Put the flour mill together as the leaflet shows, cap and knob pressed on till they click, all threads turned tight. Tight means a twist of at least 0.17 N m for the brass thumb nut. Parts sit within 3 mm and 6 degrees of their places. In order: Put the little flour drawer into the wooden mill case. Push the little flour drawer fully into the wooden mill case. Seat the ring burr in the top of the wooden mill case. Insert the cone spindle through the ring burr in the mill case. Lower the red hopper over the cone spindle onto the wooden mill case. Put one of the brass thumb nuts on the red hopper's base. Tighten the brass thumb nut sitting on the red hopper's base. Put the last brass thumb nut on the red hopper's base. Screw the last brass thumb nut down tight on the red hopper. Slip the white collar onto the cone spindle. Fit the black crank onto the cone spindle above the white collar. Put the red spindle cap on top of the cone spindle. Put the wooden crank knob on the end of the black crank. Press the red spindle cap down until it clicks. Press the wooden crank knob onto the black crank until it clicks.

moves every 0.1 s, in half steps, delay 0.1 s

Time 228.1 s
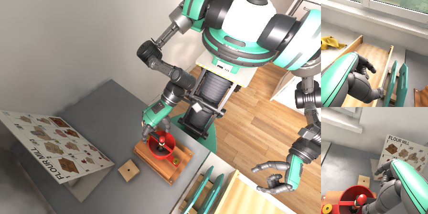C556 R501631308500597474412488453054t513498624i515591626m507543574r490540566l479539560e492618406 L589638273429570501502501600024t515480624i515426625m506457574r490460566l478461560e675634359

R502510528478494529500
R502512528477496527500t500501500e485506553
R504512530477496527500
R504510530478494529500
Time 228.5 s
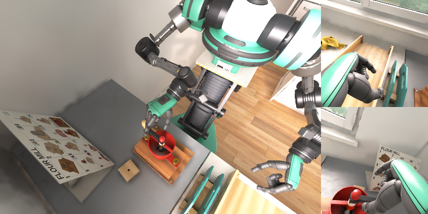C556 R501632313482589458420462455050t515502624i515591626m507543574r490540566l479539560e488621418 L589638273429570501502501600024t515480624i515426625m506457574r490460566l478461560e675634359

R504512530480494529500
R504512528479496527500
R502514528477496527500
R502514528478496529500e494500538
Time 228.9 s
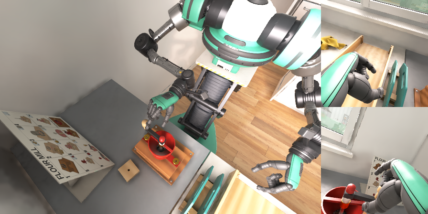C556 R501634319466575443432439460050t515502625i515591626m507543574r490540566l479539560e487622428 L589638273429570501502501600024t515480624i515426625m506457574r490460566l478461560e675634359

R500512528478496529500
R499512526478494529500
R500514528478494529500
R502514528478496529500
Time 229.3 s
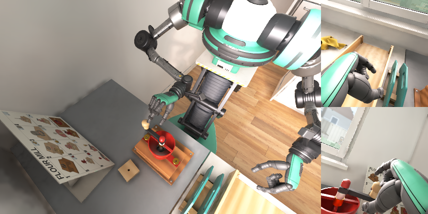C556 R501636325455556431449420469050t515502625i515591626m507543574r490540566l479539560e486623436 L589638273429570501502501600024t515480624i515426625m506457574r490460566l478461560e675634359

R499514526478496529500
R499512526477494527500
R499514526477494527500
R497514524476496529500e502502500
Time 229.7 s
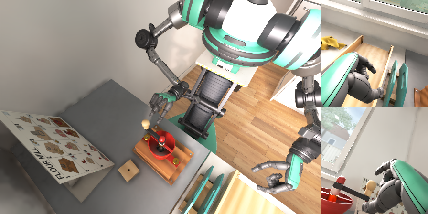C556 R501638330448533421468407482050t515502625i515591626m507543574r490540566l479539560e486623441 L589638273429570501502501600024t515480624i515426625m506457574r490460566l478461560e675634359

R495514520476496529500
R491512511477496527500
R486512501481496525500
R483506487489496517500
